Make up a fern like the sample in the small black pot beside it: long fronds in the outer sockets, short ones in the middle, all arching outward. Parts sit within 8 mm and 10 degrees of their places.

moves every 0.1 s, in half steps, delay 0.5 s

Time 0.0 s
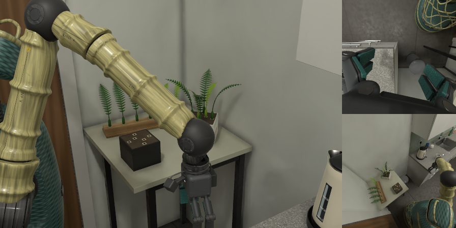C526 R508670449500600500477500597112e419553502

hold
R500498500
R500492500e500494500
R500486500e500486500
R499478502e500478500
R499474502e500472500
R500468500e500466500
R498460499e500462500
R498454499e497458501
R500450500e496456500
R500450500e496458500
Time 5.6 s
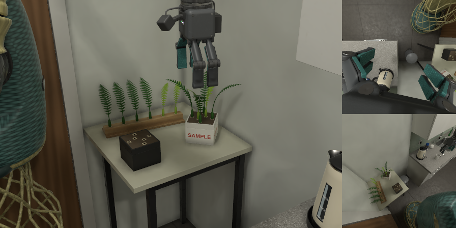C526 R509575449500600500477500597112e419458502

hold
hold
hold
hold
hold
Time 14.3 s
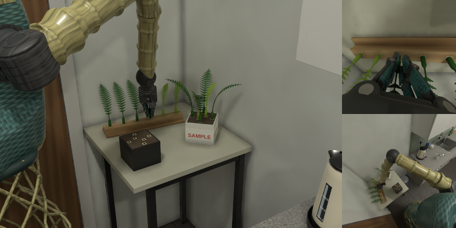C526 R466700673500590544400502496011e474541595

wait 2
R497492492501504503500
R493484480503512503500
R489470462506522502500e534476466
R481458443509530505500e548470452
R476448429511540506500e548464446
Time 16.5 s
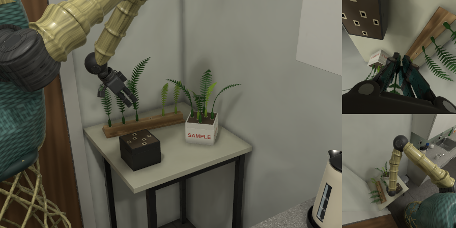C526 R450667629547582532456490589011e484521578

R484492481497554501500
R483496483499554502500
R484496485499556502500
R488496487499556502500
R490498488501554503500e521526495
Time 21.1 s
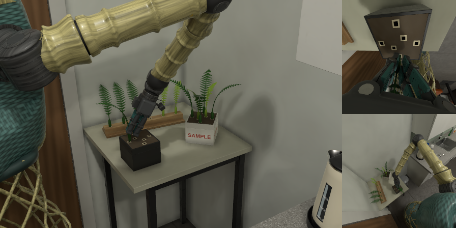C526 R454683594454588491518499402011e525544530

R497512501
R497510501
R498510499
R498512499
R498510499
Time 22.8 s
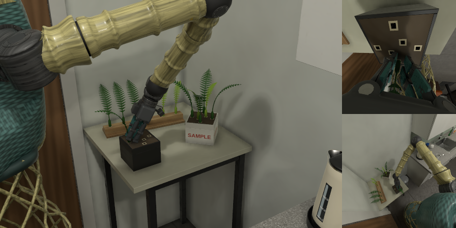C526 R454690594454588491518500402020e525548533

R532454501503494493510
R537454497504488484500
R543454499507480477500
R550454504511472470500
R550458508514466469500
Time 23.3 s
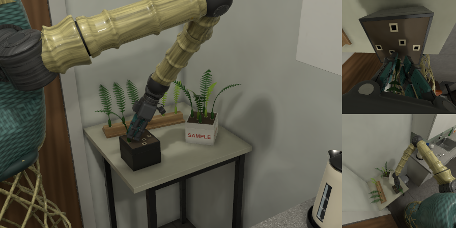C526 R456687594454588491518500402018e525546531

R546466513518462470500
R541480522519460473500e460438527
R534492528520460476500e464452533
R526502533521458478500
R519512539522456481500
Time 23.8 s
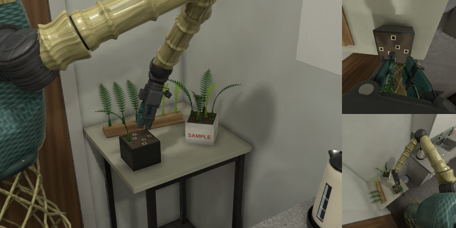C526 R466675594467594492529502404028e521529528

R516520542523456483500
R509526548524458488500
R505534553523458490500
R501540558523458490500
R497544563525458490500
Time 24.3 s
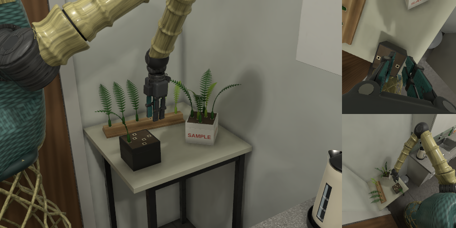C526 R478670601494600505566507425028e512515534

R493546568528458494500
R487548574530460494500
R481550578533462493500
R473550582534464494500
R466546579536466495500e541646471
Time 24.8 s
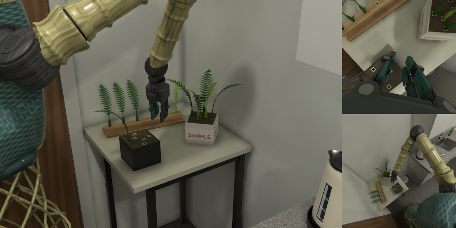C526 R480678615500597525591511459028e511521542

R458542576538470495500e531640473
R453538574541472499500e522642476
R448534568540474500500
R446532558536476501500e511652459
R454526547532482499500e500636466
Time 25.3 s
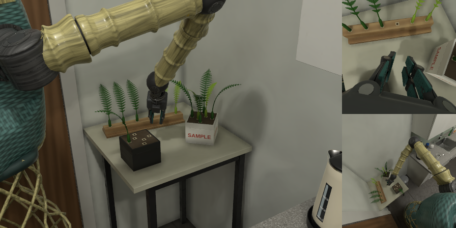C526 R476690635492587549599510498028e523550540

R458520537527484502500
R467516526520488503500
R479512516514492503500
R490506509510496502500
hold
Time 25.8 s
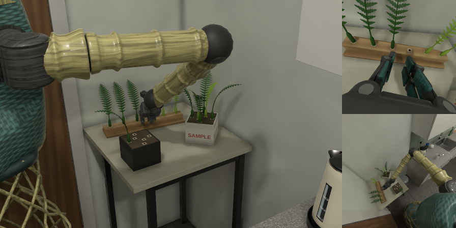C526 R463700655477566571596504527028e527586535

hold
hold
hold
hold
R491500512
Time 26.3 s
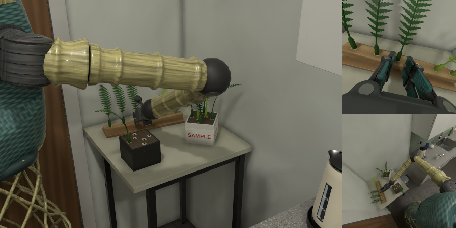C526 R455704662469554578593500537028e526607530

R484500526
R479500537
R483502539
R487504529
R493504519500500500494
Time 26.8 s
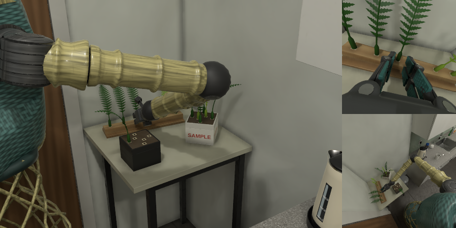C526 R455704662469553579593500537028e526608529

R496500509
R496500505
hold
R500500500
R500500500500500500478
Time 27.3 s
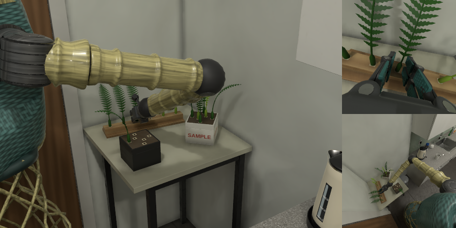C526 R451704670469553579593500537028e522609537

R500500500
hold
hold
R500498500
R500492500
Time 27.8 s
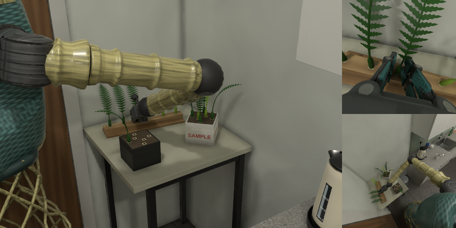C526 R450704672469553579593500537022e522610539

R500486500
R497474501
R497466501
R499468502
R499478502
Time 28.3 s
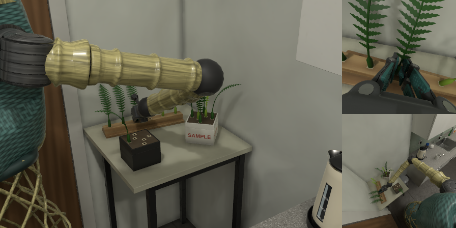C526 R450704672469553579593500537012e522610539

R499488502
hold
hold
hold
R500498489
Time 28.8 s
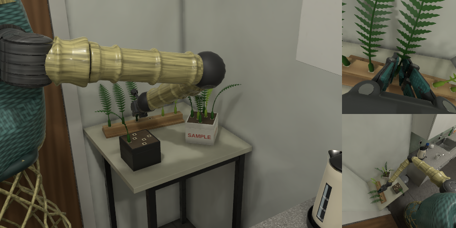C526 R450698672469553579593500537012e523603540

R500494477
R504488456
R505482438499498502500
R507476415501496503500
R504472399501494503500
R503468390501494503500
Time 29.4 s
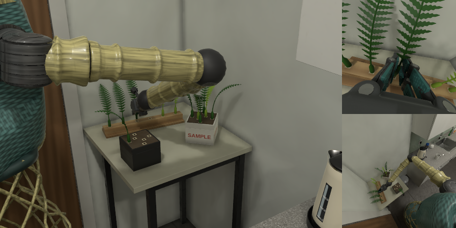C526 R450696671469553579593500537012e523602539

R501468389500494500500
R501468391500492500500
R500472393502490501500
R500476404502490501500
R502484415500490500500
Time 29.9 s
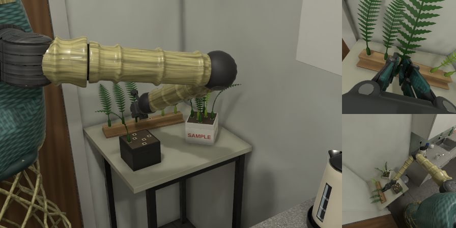C526 R452691651466553578592501539012e530598521

R502490432499490502500
R502494449500492500500
R500498466500494500500
R501500481
R501500492
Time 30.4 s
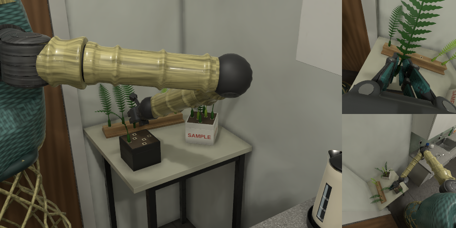C526 R453683622462552577589500545012e535592493

hold
R498500499
hold
hold
hold
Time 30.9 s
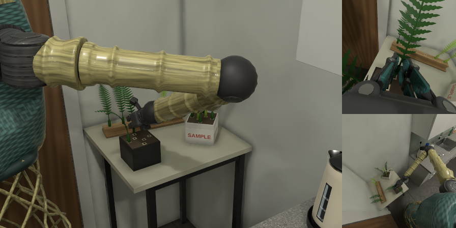C526 R454681609457551574587500550012e534589480

hold
hold
R497498501
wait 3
R499502502
R500506504502500501500
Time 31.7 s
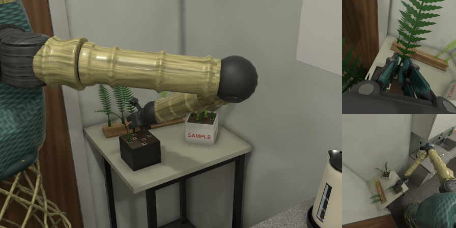C526 R454681609457551574587501550012e534589480

R502510505504500500500
R503510503
R500510500
R499510502
R497512501
R499512504
R499512504
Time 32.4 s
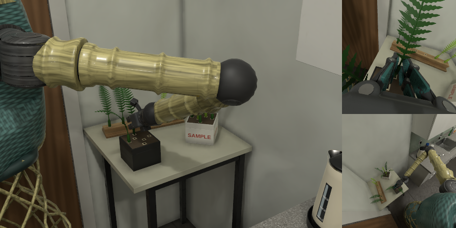C526 R454682610457550575587500550012e534592479

R499510502
R499512504
R499512504500500500500
R499510504
hold
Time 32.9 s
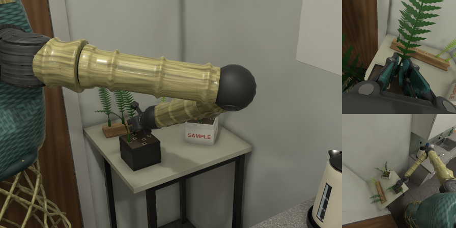C526 R454685609457550575587500550012e534594479

R499500502500500500500
hold
hold
hold
hold
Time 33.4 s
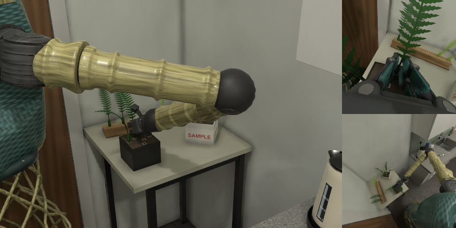C526 R454688609457550575586500550012e533597479

hold
R497500503500500500510
R497500503502500501506
hold
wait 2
R502500494
